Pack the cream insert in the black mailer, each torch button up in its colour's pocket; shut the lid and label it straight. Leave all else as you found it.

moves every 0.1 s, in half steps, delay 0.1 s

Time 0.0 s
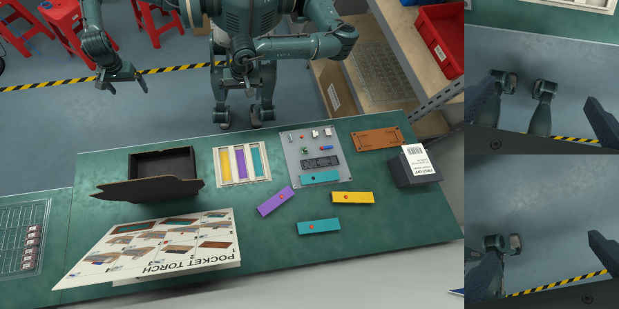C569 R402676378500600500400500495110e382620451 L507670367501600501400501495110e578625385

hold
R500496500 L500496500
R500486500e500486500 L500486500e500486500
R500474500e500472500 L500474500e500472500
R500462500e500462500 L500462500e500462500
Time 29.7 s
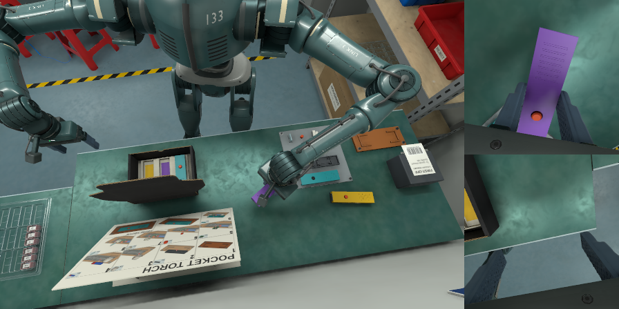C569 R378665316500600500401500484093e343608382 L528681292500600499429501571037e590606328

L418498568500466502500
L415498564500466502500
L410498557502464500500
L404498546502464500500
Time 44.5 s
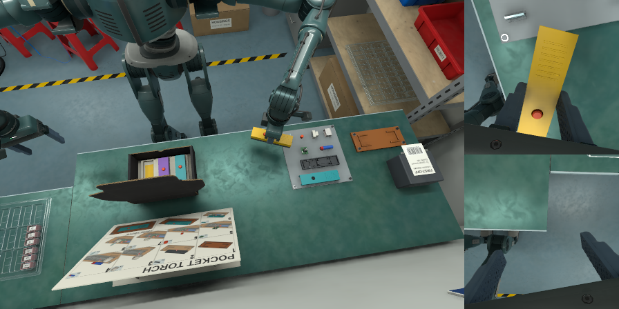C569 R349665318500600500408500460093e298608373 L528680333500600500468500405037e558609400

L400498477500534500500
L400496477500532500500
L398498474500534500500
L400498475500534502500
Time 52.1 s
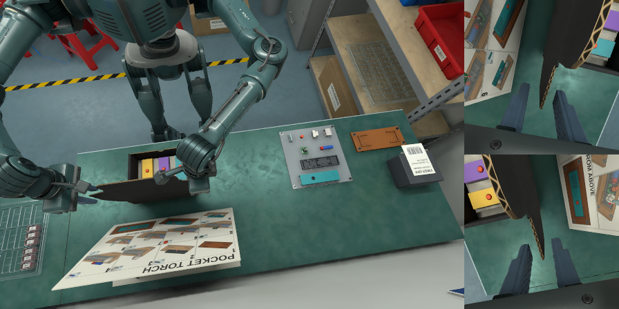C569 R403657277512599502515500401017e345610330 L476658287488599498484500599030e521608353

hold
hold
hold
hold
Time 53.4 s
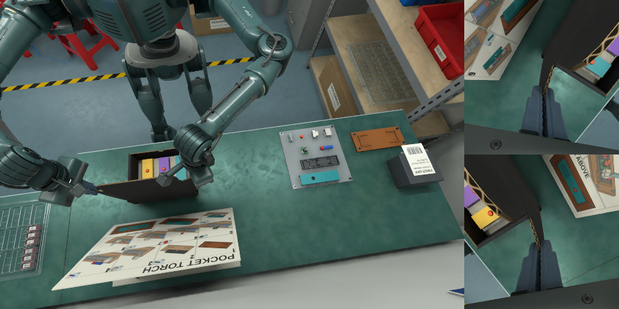C569 R403657281511599497472500404002e340610332 L474658291490599493445500583002e525607355

R508500517500562498500 L485500515500438502500
R510500517500562500500 L483500512500438502500
R513500515500562500500 L483500510500438502500e494496495
R513500513500562500500 L481500508502438502500e492492495
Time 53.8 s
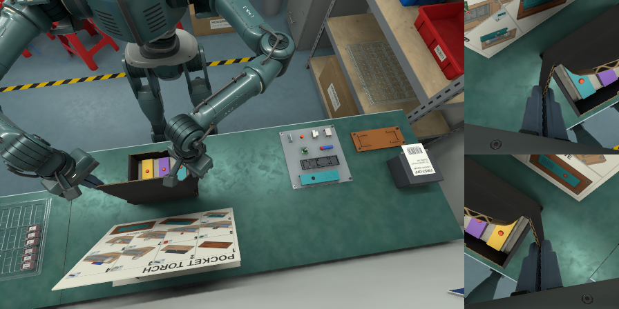C569 R406657285509599492433500426002e340611332 L471658295494599489413500550002e525607355

R513500511500560500500 L481498506502440502500
R515500507500560500500 L482500504500440500500
R513500507498558498500 L484500504500444500500
R511504511492552497500 L485502509494450501500
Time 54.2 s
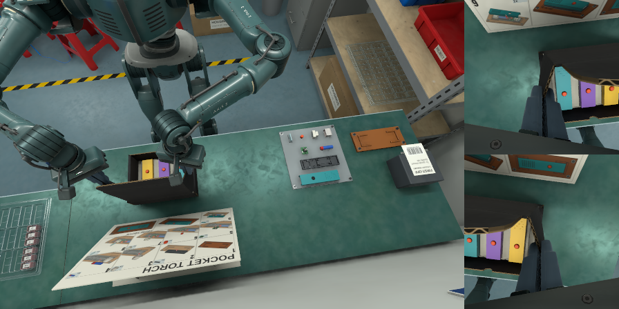C569 R409657287505599489408500461002e342612331 L466658296499599487400501509002e522606353

R506508519484542497500 L486506517484458501500
R499514530472528493500 L491512529474472500500
R492520537465516493500 L492518539464484497500
R490526541458510494500e451516526 L496524544460490494500e532508519
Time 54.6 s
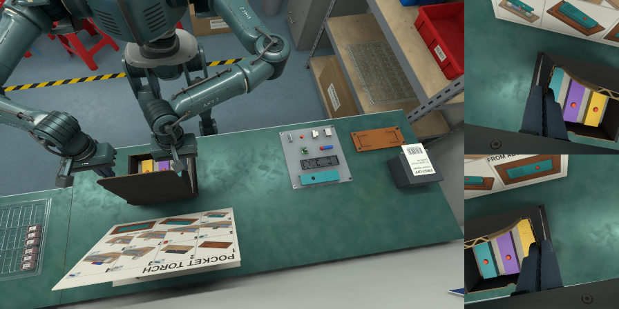C569 R411659293504596473401500485003e337615334 L463660300504596473401500484002e526608355

R488530539456506494500 L496528542458496494500
R487534537456504494500 L498532540458498494500
R489538537458502494500 L498536540458498494500
R489540533458502494500 L499540536458498494500
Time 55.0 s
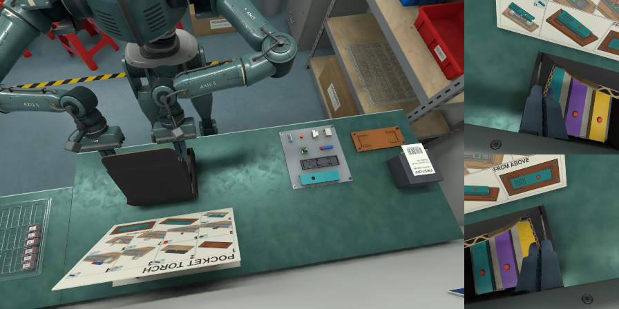C569 R410665301508582443401501487003e330621339 L462666309509582443402499482002e529613358

R489542529459502492500 L499542534458498494500
R490540525461504492500 L499542528460498494500e486552503
R490540521462504494500 L500544524462498496500e478548500
R493540515464502495500 L502542520466498497500e478548502
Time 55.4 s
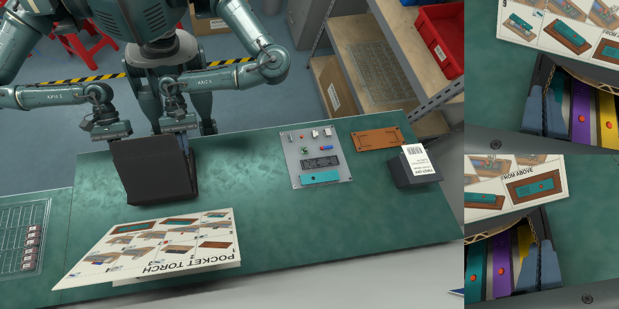C569 R409674308512560421401502486003e328632344 L460675315512560421401498483003e526624359

R493538511468502495500 L502540518468498495500
R493532509472502495500e509534515 L503536514472496495500
R493528507476502496500e509528511 L503532510478498498500
R496516502486502497500 L503520506488498499500
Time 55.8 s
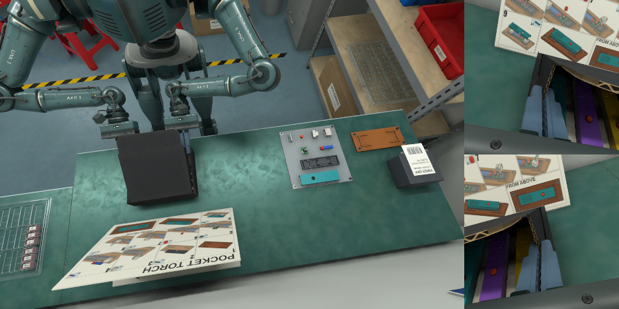C569 R408681311514540409401503485003e329640348 L460682318514539409401497483002e521633359

R496506500 L506510505496498500500
hold
hold
L500500500500500500500
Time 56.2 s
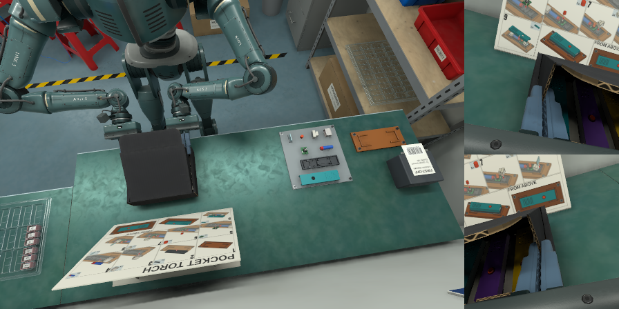C569 R408683311515536408401503485003e330641348 L460683318514535408401497484002e520634359

hold
hold
hold
L500500500500500500500
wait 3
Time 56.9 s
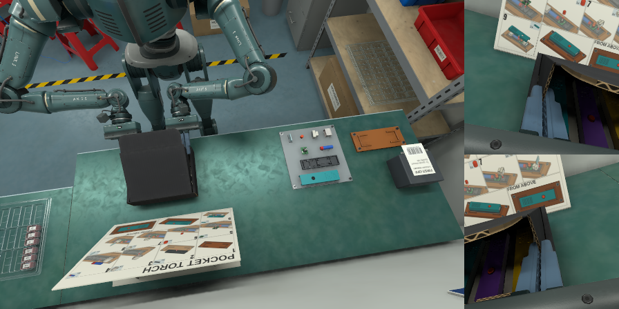C569 R408683311515536408401503486002e329641348 L460683318515536408401498484002e520634359

L500500500500500500512
hold
hold
hold
hold
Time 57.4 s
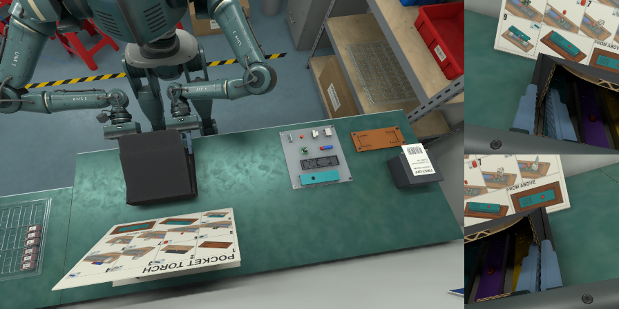C569 R408683311514536408401503486002e329640348 L460683318515536408401498484014e520634359

L501496512500500502500
L501490532500498502500
L511486537504500500500
L525482528510502499486e529478509
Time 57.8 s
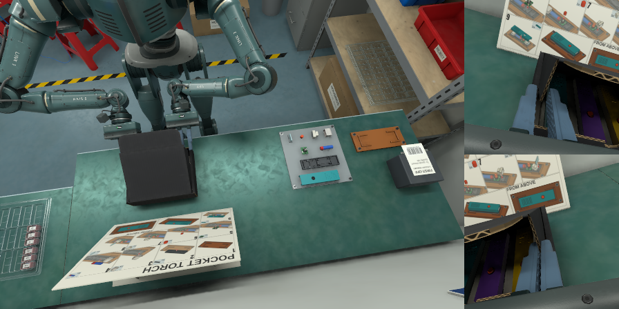C569 R408683311514536408401503486002e329640348 L461681324514537408401497483014e522635360

L537478508521508492500
L541476490532518481500
L530468481537528471500
L510464477537534465500e528400501
